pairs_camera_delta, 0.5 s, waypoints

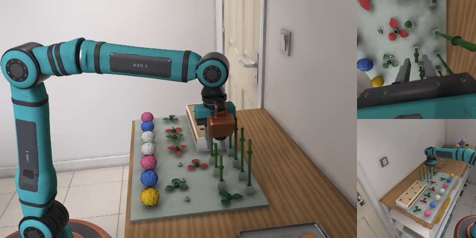R 110 72 1035, 7 92 39, 99 -10 7, 30. Camera 595, -7 -92 -39

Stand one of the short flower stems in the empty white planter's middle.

position x=+0 y=+10 z=+5
